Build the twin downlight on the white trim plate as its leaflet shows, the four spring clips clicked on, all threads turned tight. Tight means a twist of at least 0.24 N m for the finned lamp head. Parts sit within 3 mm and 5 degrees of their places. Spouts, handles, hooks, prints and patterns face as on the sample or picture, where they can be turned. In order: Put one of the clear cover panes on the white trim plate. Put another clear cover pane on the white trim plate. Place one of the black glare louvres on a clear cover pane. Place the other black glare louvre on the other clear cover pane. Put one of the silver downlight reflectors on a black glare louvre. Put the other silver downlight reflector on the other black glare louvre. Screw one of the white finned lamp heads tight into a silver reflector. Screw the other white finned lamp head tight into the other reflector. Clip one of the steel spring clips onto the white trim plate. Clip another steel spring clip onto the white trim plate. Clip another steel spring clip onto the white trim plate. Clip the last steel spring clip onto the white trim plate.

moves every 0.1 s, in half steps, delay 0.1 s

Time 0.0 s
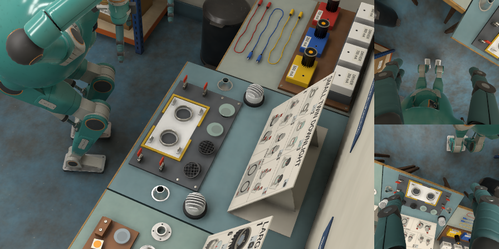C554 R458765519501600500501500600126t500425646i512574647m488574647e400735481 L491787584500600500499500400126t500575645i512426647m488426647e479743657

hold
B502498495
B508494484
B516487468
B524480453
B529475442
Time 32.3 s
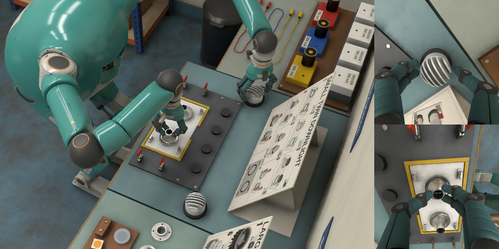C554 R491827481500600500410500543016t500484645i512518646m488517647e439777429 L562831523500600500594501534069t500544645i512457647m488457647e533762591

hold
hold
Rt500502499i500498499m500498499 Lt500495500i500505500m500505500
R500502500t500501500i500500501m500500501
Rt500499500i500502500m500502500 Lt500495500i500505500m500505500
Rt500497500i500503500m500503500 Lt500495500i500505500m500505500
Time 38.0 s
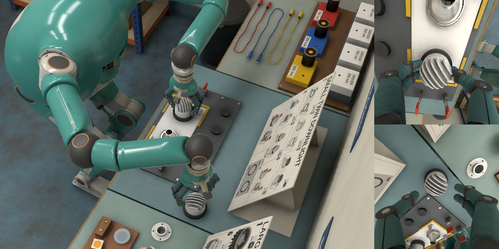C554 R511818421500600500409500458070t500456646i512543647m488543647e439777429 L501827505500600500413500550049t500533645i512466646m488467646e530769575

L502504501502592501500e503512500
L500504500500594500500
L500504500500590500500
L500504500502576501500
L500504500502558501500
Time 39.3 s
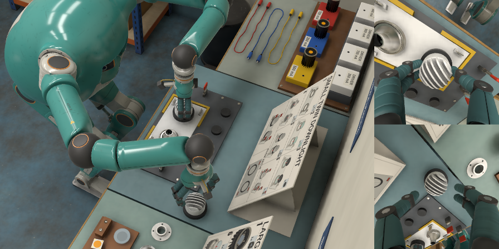C554 R511818421500600500409500458070t500456646i512543647m488543647e439777429 L502828505500600500497500600053t500535645i512464646m488465646e531772575

L500502500502498501500t500504500i500496500m500496500
L500500500500480500500t500506500i500495500m500495500e498490499
L500500500500456500500i500497500
R500500500 L500498500500426500500i500499500m500498500
L498498499500404500500
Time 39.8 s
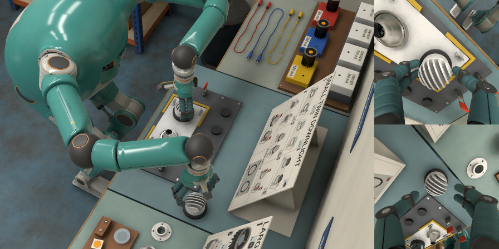C554 R511818421500600500409500458070t500456646i512543647m488543647e439777429 L502828505500600500466500594064t500541645i512460646m488460646e530771575

L498500499500394500500
L498500499500392500500e494480498
L500500500500390500500
L500500500500390500500
L500500500500392500500
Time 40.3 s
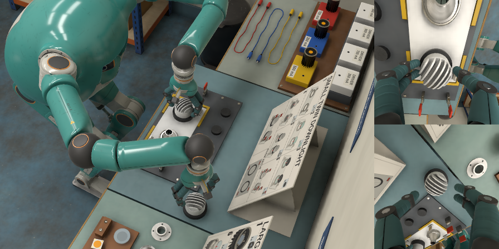C554 R511818421500600500409500458070t500456646i512543647m488543647e439777429 L501828505500600500401500511064t500541645i512460646m488460646e529767575

L500500497498390499500
L498500499500390500500e494480500
L498500499500392500500
L501498498500392500500
L501500498500392500500e493480499
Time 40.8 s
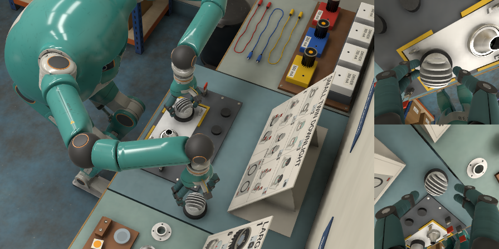C554 R511818421500600500409500458070t500456646i512543647m488543647e439777429 L501828505500600500431500428064t500541645i512460646m488460646e528763575

L501500498500390500500
L500500500500390500500
L500500500500392500500
L502500501500390500500e488474498
L501500498500390500500
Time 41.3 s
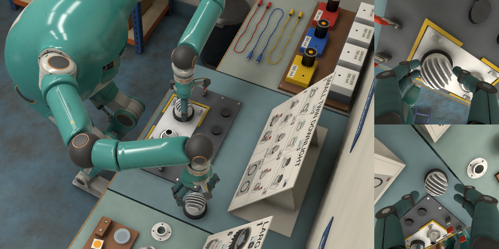C554 R511818421500600500409500458070t500456646i512543647m488543647e439777429 L502828505500600500525500403064t500541645i512460646m488460646e526757575

L500500500500390500500
L500500500500392500500
L502500501500396500500
L502498501500414500500e487476500
L500500500500438500500
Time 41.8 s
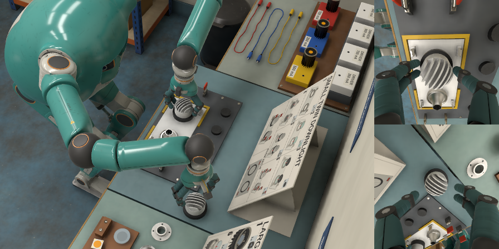C554 R511818421500600500409500458070t500456646i512543647m488543647e439777429 L502828505500600500593500464064t500541645i512460646m488460646e523751574

L500500500500468500500
hold
hold
hold
R501512498 Lt500495500i500505500m500505500
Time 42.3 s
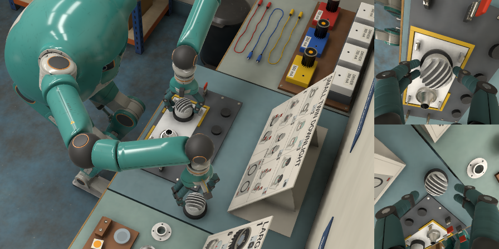C554 R511818421500600500409500458070t500456646i512543647m488543647e439777429 L502828505500600500598500478064t500541645i512460646m488460646e522750574

R505526497
R507544495 Lt500495500i500505500m500505500
R505552497 Lt500495500i500505500m500505500
R501546498 Lt500495500i500505500m500505500
R500532500 Lt500501500i500500501m500505500
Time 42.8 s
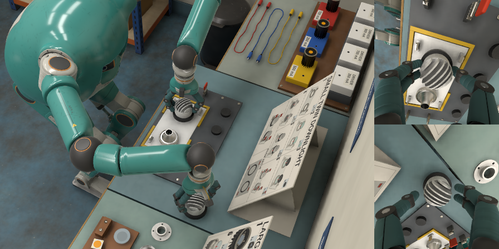C554 R512829420500600500409500458070t500456646i512543647m488543647e439781428 L502828505500600500597500478053t500535645i512465647m488466647e522750574

R500516500 Lt500495499i500504499m500503499
L500500500500504500500t500485497i500511498m500510498
L500502500500522500500t500476494i500518496m500516496
R500500500 L500502500500544500500t500475493i500519496m500518496
L498502499500572500500t500475493i500520496m500519496
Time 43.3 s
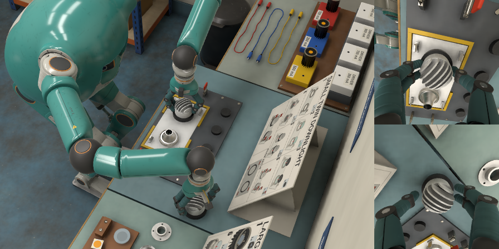C554 R512831420500600500409500458070t500456646i512543647m488543647e439782428 L502828505500600500592500462050t500534645i512467646m488467646e523751574

L498502499500592500500
L497504500500602500500
L497504500500606500500i500520495e508518499
L497504500500604500500
L497504500500606500500
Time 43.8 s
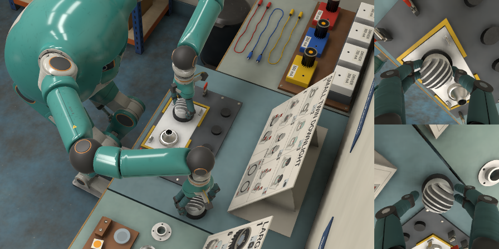C554 R512831420500600500409500458070t500456646i512543647m488543647e439782428 L502828505500600500526500403049t500534645i512467646m488467646e526757575

L497504500500606500500
L499504502500604500500
L499504502500604500500
L499504502500606500500e504514498
L499504502501606498500
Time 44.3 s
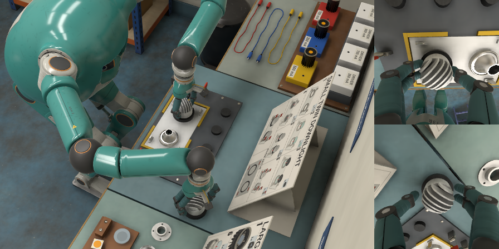C554 R512831420500600500409500458070t500456646i512543647m488543647e439782428 L501828505500600500434500425049t500534645i512467646m488467646e528762575

L499504502501604498500
L499504502502604501500
L499504502502606501500
L500504503500604500500
L500504503500604500500e503512500
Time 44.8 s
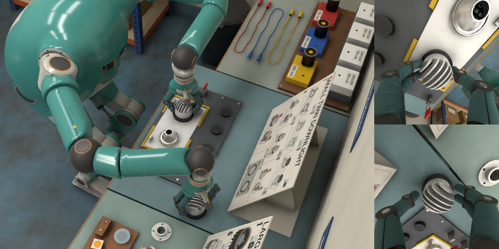C554 R512831420500600500409500458070t500456646i512543647m488543647e439782428 L501828505500600500401500512049t500534645i512467646m488467646e529767575

L500504503500606500500
L500504503500606500500
L500504503501604498500
L500504503501602498500e503510500
L502504501502588501500
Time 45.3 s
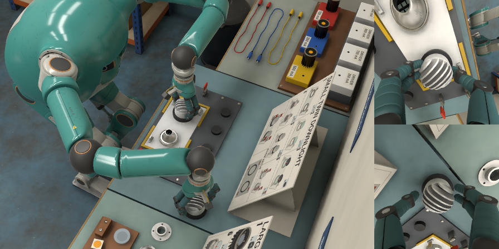C554 R512831420500600500409500458070t500456646i512543647m488543647e439782428 L502828505500600500453501589049t500533645i512467646m488467646e530771575

L502504501502572501500
L500504500500554500500
L500504500500540500500
L497504500500524500500
hold
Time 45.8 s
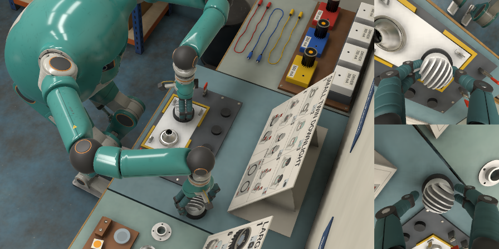C554 R512831420500600500409500458070t500456646i512543647m488543647e439782428 L502828505500600500494500600049t500533645i512467646m488468646e531773575

hold
Rt500504500i500496500m500496500 L496502502t500481495i500516497m500513497
Rt500505500i500495500m500495500 L496500502t500494499i500505499m500505499
Rt500505500 Lt500501500i500499500m500499500
Rt500505500i500495500m500495500 Lt500502500i500498500m500498500
Rt500505500i500495500m500495500 Lt500503500i500497500m500498500
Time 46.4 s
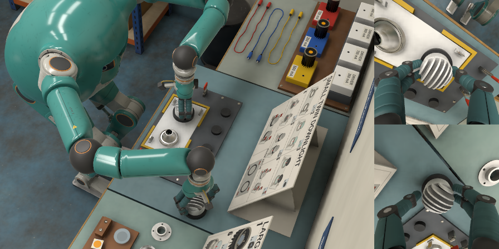C554 R512831420500600500409500458058t500462646i512537647m488537647e439782428 L502828505500600500496500600054t500536645i512464647m488465646e531773575

Rt500505500i500495500m500495500 L497498500t500504500i500496500m500497500
Rt500505500i500495500m500500499 L498488499t500506500i500495500m500493500
R500498500500498500500t500501500i500495500m500501500 L500474500m500493500
R500488500500496500500t500505499i500496499m500495499 L500456500500498500500m500496500
R502474501500488500500t500515496i500489497m500487498 L500444500500490500500m500499500
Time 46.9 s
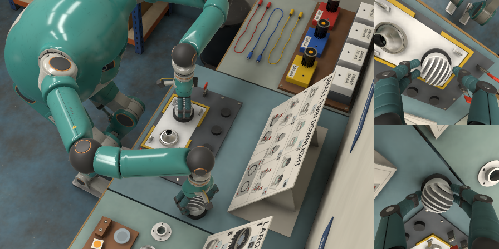C554 R512830420500600500410500457053t500465646i512534647m488536647e439782428 L502823505500600500497500600065t500541645i512459647m488458646e530770575

R499452507500460500500t500524493i500483495m500481496 L500448500500462500500e492462504
R497436513501434498500t500525492i500481495m500481496 L502458501500434500500e492462506
R491432526503422500500t500525493m500481496 L502464504500420500500e491462505
R485440540502420501500i500481496 L500466506500418500500e492468506
R482456553501420498500 L501464508500418500500e494470510
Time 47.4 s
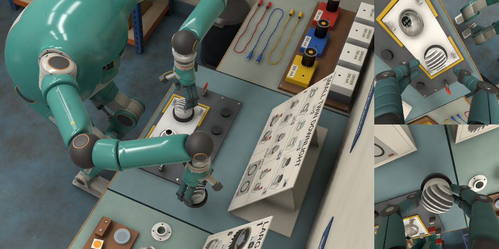C554 R511815425500600500447500415049t500467645i512533646m488534646e439776429 L502812506500600500443500582066t500542645i512459647m488458646e528760576

R479472563501418498500 L500466513500418500500e494470513
R478484567500420500500 L500470516500420500500e494468516
R478492570502420501500e481484497 L500472518500420500500
R476498572503420500500e481480497 L501474524500418500500
R476500572503420500500 L501480530500418500500
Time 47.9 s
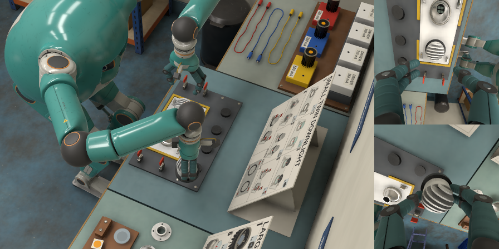C554 R504811444500600500520500402049t500467645i512533647m488534646e434772428 L502803511500600500402500520066t500542645i512459647m488458646e526752581

R478498570503420500500 L503482531500418500500
R478500570502420501500 L501488533500418500500
R476498572502418501500 L500494534500418500500e496472536
R476498572503418500500 L502496535500420500500e496472539
R478500570503420500500 L502498535500420500500e498478537
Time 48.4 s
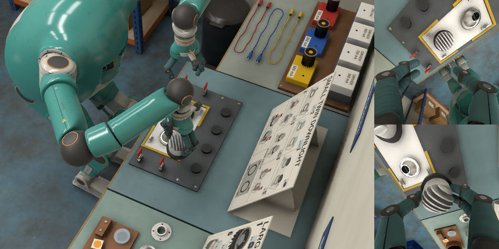C554 R497811463500600500582500443049t500467645i512533647m488534646e434773428 L502800520500600500415500447066t500542645i512459647m488458646e526745591

R478504570502420501500 L502504535502418501500
R479512569502420501500 L503508534500418500500e507502532
R479520563502424501500e520508507 L501510533500420500500
R484524544502440501500e515508504 L501516530500420500500
R492524525503456500500 L501520527500418500500e508508525
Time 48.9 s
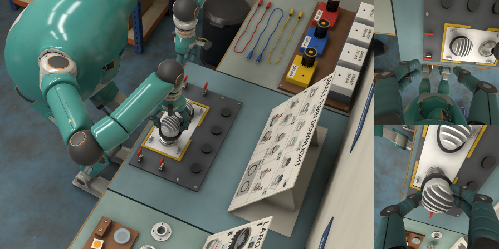C554 R491815480500600499600501510049t500467645i512533647m488534646e440775429 L503803529500600500475500403066t500542645i512459647m488458646e526743600

R498518509501478498500 L501526524500418500500e513518522
R500506503500494500500 L502530520500418500500e506508518
L500530516500418500500e498496514
L500532513500420500500e498494512
L501534508500418500500e502502504
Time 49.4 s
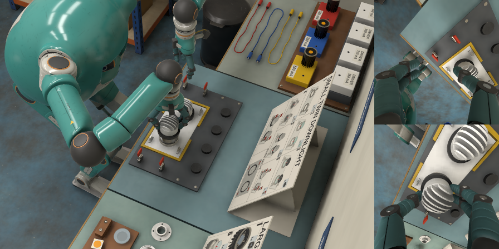C554 R491817481500600500598500520049t500467645i512533647m488534646e440776429 L503811534500600500549500413066t500542645i512459647m488458646e528745604

R501500498 L500534506500420500500e508514499
L500532503500428500500
L499526502500440500500
L500516500500464500500
hold
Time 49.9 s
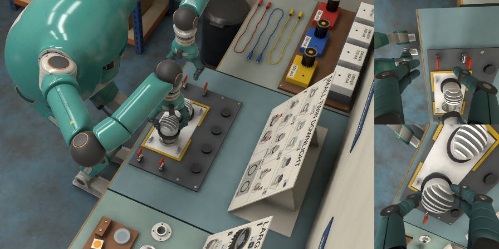C554 R491817481500600500598500520049t500467645i512533647m488534646e440776429 L503818535500600500589500454066t500542645i512459647m488458646e529747604

hold
hold
R497510500497490495500 Lt500491500i500508500m500508500
R496522502492482491500 Lt500488500i500512500m500512500
R496530502491480489500 Lt500488500i500512500m500512500
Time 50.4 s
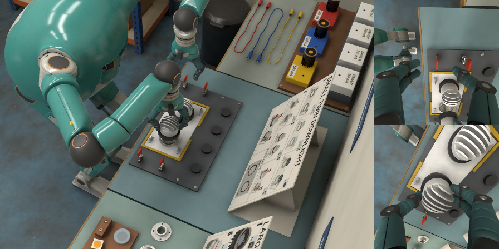C554 R490820481503600497596498526049t500467645i512533647m488534646e439777429 L503818535500600500589500455053t500535645i512465647m488464646e529747604

R499534502492482491500 Lt500488500i500512500m500512500
R500530500 Lt500488500i500512500m500512500
R500520500498496499500 Lt500488500i500512500m500512500
R500516500 Lt500498500i500502500m500502500
R499514502 Lt500491497i500507498m500507498
